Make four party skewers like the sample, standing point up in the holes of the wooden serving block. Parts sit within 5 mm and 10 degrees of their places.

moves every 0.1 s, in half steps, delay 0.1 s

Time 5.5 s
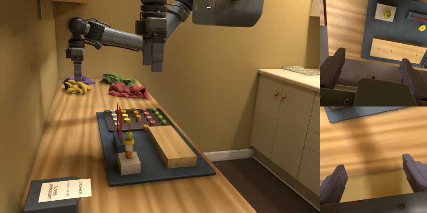C517 R414567548500600500526500404094e492533591 L495535445500600500473500596094e558432422

hold
B499503500
B495509500
B490519500
B485528500
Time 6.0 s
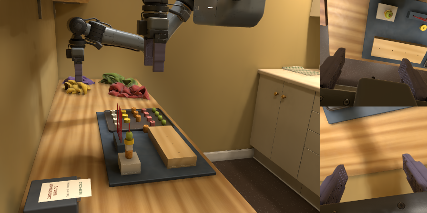C517 R416567546500600500526500404094e493533590 L497535443500600500473500596094e559432421

B481537500
B477544501
B474549501
B472553500
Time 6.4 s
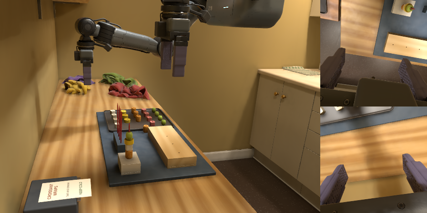C517 R430567531500600500527500404094e505533577 L511535428500600500473500596094e571432408

B471557500
B470558500
B470558500
B471556501
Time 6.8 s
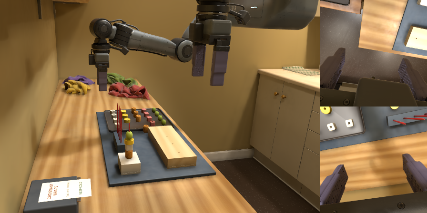C517 R449567510500600500527500404094e524533556 L530535407500600500473500596094e590432387

B473552501
B475547500
B478542500
B482535500
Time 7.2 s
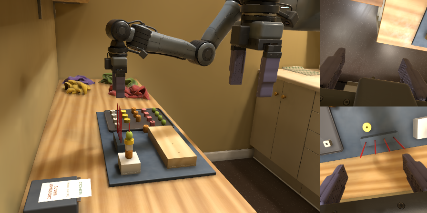C517 R467567491500600500527500404094e542533537 L548535389500600500473500596094e608432368

B486526500
B491517500
B496508500
hold
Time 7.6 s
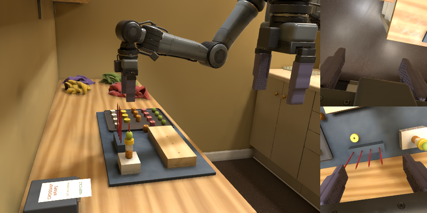C517 R475568483500600500527500404094e551533527 L556535380500600500473500596094e618432358

hold
hold
hold
R500500500
R497500500501500502500
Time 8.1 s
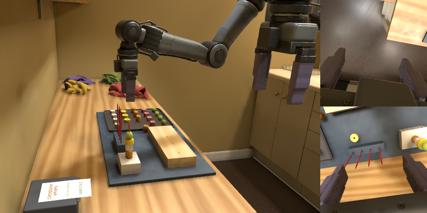C517 R475567483500600500527500404094e552533526 L556535380500600500473500596094e618432357

R491496494502498506500
R480488485502494513500
R466482475503492522500
R456476465503488529500
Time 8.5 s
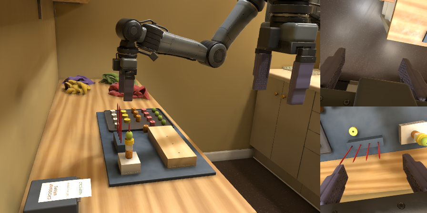C517 R471566480492600501529503404094e551532527 L556535380500600500473500596094e618432357

R451470454502484535500
R446464440501478540500
R449460426499474544500e471478511
R455460414498468546500e467476516
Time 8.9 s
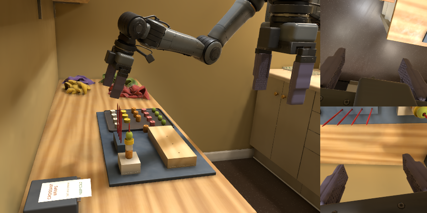C517 R460559469465594500540515410094e546529528 L556535380500600500473500596094e618432357

R468466405495462542500e465474517
R485474398493456539500e464470518
R500480395492448535500e462464519
R515490402495442528500e459458519
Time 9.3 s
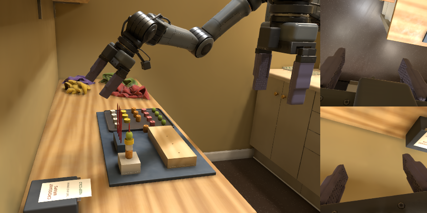C517 R455552447440578482559528424094e538522531 L556535380500600500473500596094e618432357

R529506416500438517500e458452520
R542528441506438508500e458446520
R546542475513440498500e457440523
R539546514521442492500e456430521
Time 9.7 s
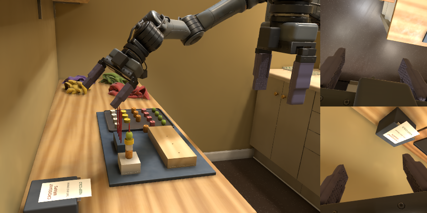C517 R462555431445572457583538458094e529512535 L556535380500600500473500596094e618432357

R525542553531448488500e457420523
R510536588537458484500e462416519
R501530616538470478500e468418517
R494518635539482475500e475420520
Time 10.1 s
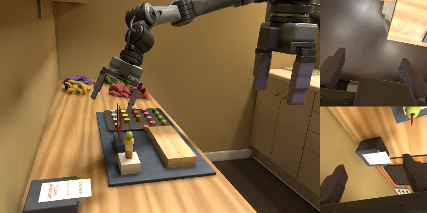C517 R466564445468586460594534499094e520495540 L556535380500600500473500596094e618432357

R491504645538492474500e480424517
R493490644535500473500e487430519
R492478635530506477500e489438515
R493474619525510480500e493448515
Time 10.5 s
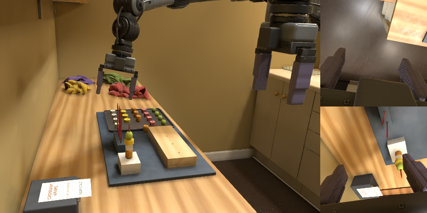C517 R464564476487598483599514509094e515479545 L556535380500600500473500596094e618433357

R496472600522510482500e496456508
R500474580517510486500e497466507
R500478556510510490500e497474507
R500486532507506495500e498484504
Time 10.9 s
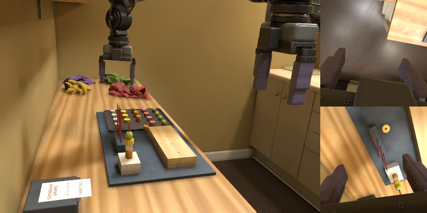C517 R463558497498600498600502503094e514469548 L556535380500600500473500596094e619433357

R502498513
R501498502502500499500
hold
hold
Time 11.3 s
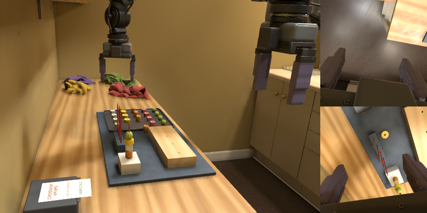C517 R464557499500600500600500501094e514467548 L556535380500600500473500596094e618432357

hold
R500508500e500510500 L500508500e500510500
R500522500e500524500 L500522500e500524500
R501538502e500536500 L500538500e500536500
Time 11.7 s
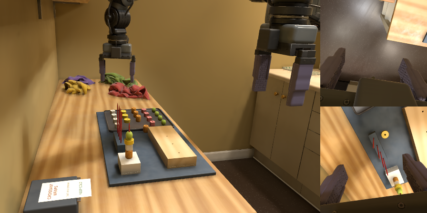C517 R464558499500600500600500501094e514468548 L556536380500600500473500596094e618433357

R500546500e500544500 L500546500e497542500
R500548500e499544498 L500546500e497542500
R500542500e500540500 L500540500e500540500
R500532500e501536502 L500532500e503538500
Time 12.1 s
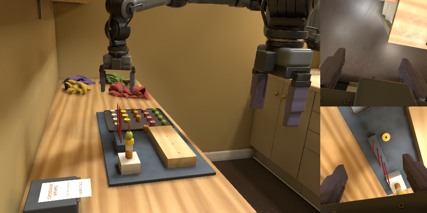C517 R464569499500600500600500501094e514477548 L556546380500600500473500596094e618442357

R500518500e500524503 L500520500e506528501
hold
hold
L500500500
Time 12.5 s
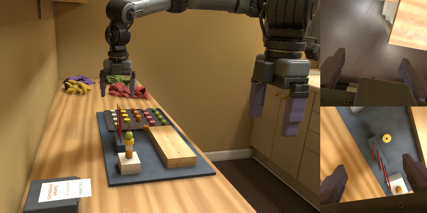C517 R464572499500600500600500501094e514482548 L556550380500600500473500596094e618447357

R500502500
R500502500500500500460
R500520500500500500460
R500548500500500500460e499516488
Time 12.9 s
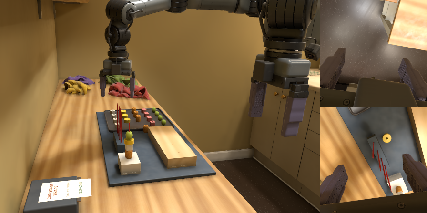C517 R464572499500600500600500501094e514482548 L556550380500600500473500596094e618447357

R499570498e505526482
R499582498500500500460e507542478
R500578500500500500460
R500562500498502501467
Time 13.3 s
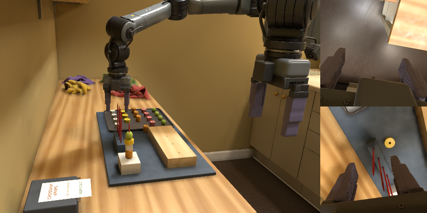C517 R464588499500600500600500501054e514489544 L556550380500600500473500596094e618447357

R498538501
R498516501500500500500
hold
R500498500500500500476
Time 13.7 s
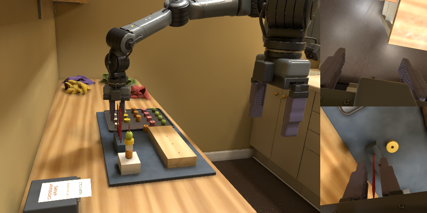C517 R463595499500600500600500500024e515495542 L556550380500600500473500596094e618447357

hold
R500500500
hold
hold
hold
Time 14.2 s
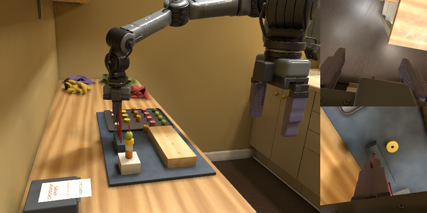C517 R463595499500600500600500500003e515495542 L556550380500600500473500596094e618447357

R500482500
R500460500
R498446501
R506446501
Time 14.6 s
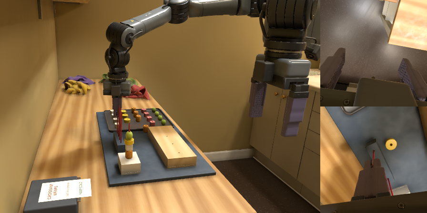C517 R463589499500600500600500500003e515492543 L556550380500600500473500596094e618447357

R529460504503500500500
R555476506504500499500e496474544
R564490487506500498500e498472514
R560498463507500500500e499480481
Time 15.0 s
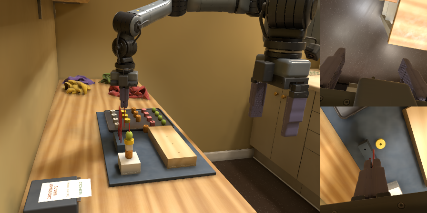C517 R471581500500600502600500500003e514486551 L556550380500600500473500596094e618447357

R562502442509500499500e502492454
R565502433509500499500e504486439 Le500500500
R567502429507500500500e508488434
R566502423507500500500e511482422
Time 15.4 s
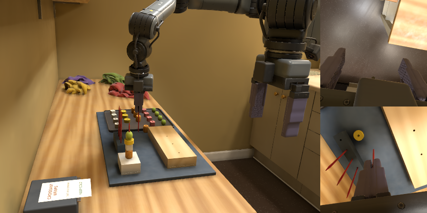C517 R486581487500600508600500500003e514482543 L556550380500600500473500596094e619448357

R568508426509500499500e518496417
R566504427507500500500e520500423
R566502430507500500500e529492419
R570504432507500500500e532494419
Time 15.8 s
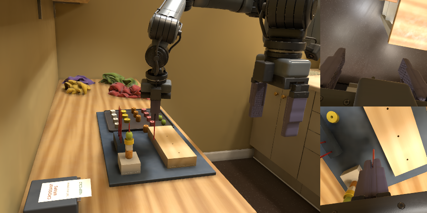C517 R500582471500599514600500500003e518480526 L556550380500600500473500596094e618447357

R572508442507498500500
R568510455507500500500
R557510470
R542506480503500500500
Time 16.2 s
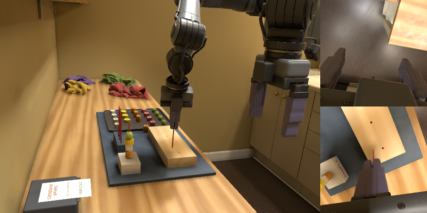C517 R516584459500598520600500500003e525481510 L556550380500600500473500596094e618447357

R523504491
hold
hold
hold
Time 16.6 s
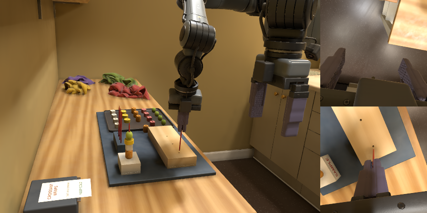C517 R520585457500598521600500500003e527482507 L556550380500600500473500596094e618447357

R500504507
R501510512502500499500
R500512510
R501510504
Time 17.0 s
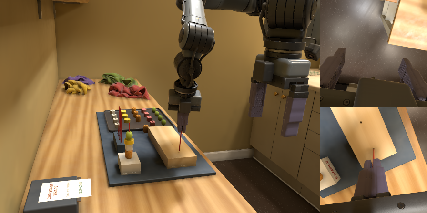C517 R520586459500598521600500500003e526483508 L556550380500600500473500596094e618447357

R500508503
R500506500
R499502496
hold
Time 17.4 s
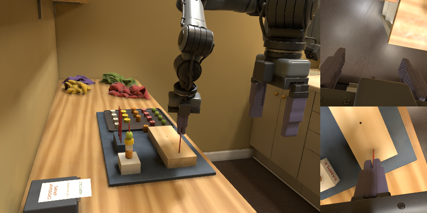C517 R520588459500598521600500500003e527484508 L556550380500600500473500596094e618447357

R499502506493500500500
R499502513486500500500
R500500514480500499500
R501500512480500499500
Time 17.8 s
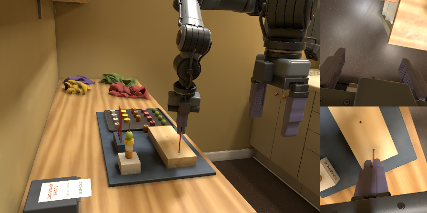C517 R520588460500599514600500501003e524484513 L556550380500600500473500596094e618447357

R499502513483500500500
R501502512483500500500
R501502509
R501502504497500500500
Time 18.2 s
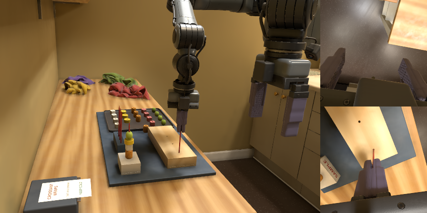C517 R520588463500600501600500500003e518484526 L556550380500600500473500596094e618447357

R500500500
hold
hold
hold
R500514500
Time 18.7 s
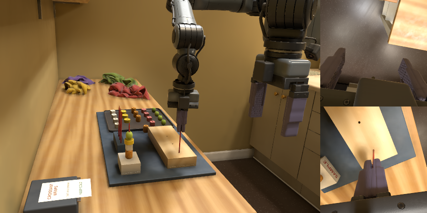C517 R520588463500600500600500501003e518484527 L556550380500600500473500596094e618447357

R500526500
R502530499e504512495
R500524500e503508493
R500514500498500501500
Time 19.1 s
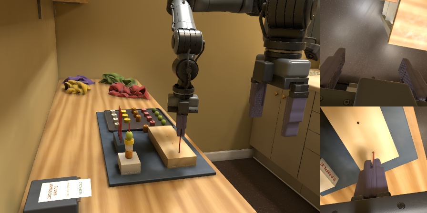C517 R520593463500600500600500501003e518486526 L556550380500600500473500596094e618447357

R500504500498500501521
hold
hold
hold
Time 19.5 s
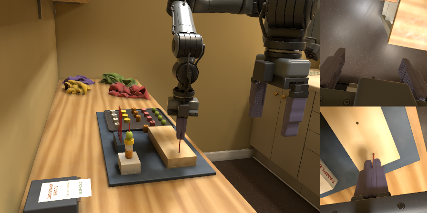C517 R520595463500600500600500501003e518487526 L556550380500600500473500596094e618447357

hold
hold
hold
hold
R497484527
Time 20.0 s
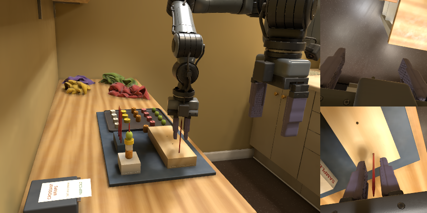C517 R520595463500600500600500501024e518487526 L556550380500600500473500596094e618447357

R493470553
R471460559
R451456549
R428450540502500499500
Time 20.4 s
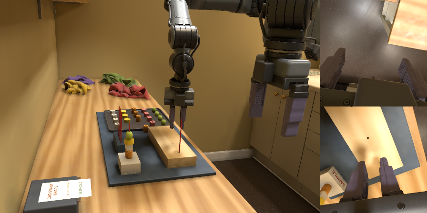C517 R516588473499600500600501501024e515483536 L556550380500600500473500596094e618447357

R415448535e497454531
R410446531
R408448532
R405460535
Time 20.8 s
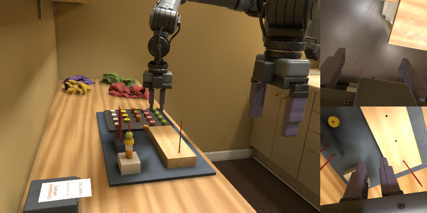C517 R497576481500600500600500501024e515474544 L556550380500600500473500596094e618447357

R399472534
R400492535
R406506534
R425516525
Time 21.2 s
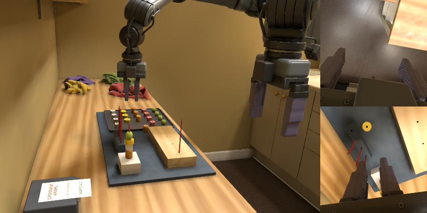C517 R475572489500600500600500500024e515472544 L556550380500600500473500596094e618447357

R447518518
R472512509
hold
hold
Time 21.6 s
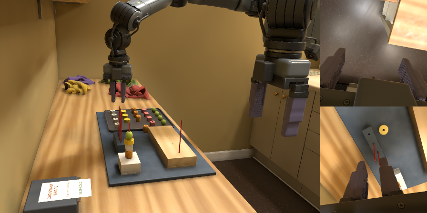C517 R465574492500600500600500501024e515476539 L556550380500600500473500596094e618447357

hold
R500520500
R500544500e499522491
R503564500e502536486
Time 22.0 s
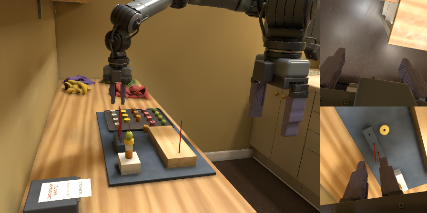C517 R465578492500600500600500500024e515477539 L556550380500600500473500596094e618447357

R502574499e502548482
R500568500e505552487
R500552500e506548491
R498528501
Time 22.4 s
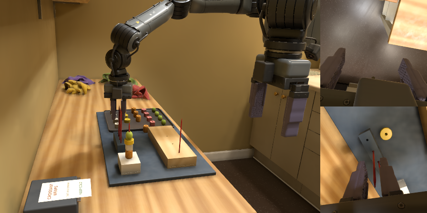C517 R466592492500600500600500501024e516487536 L556550380500600500473500596094e618448357

hold
hold
R499498498498500501477
hold
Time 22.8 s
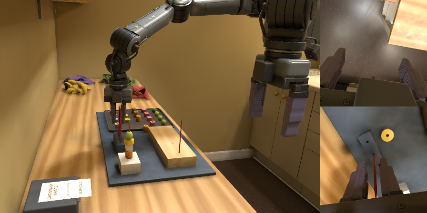C517 R465595492500600500600500501024e516490535 L556550380500600500473500596094e618447357

hold
hold
hold
hold
